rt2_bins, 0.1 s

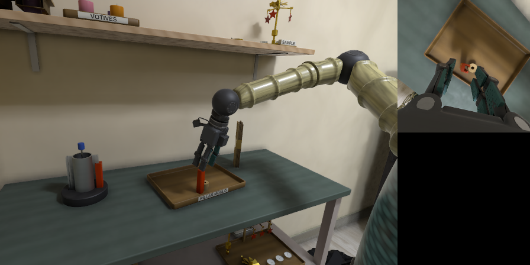R 673 -211 139, 29 2 -96, 7 -100 0, 45. Base. Camera 205 369 453, 63 -73 -27, -74 -67 5

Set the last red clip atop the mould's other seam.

0 127 128 128 128 128 128 153 128 128 128
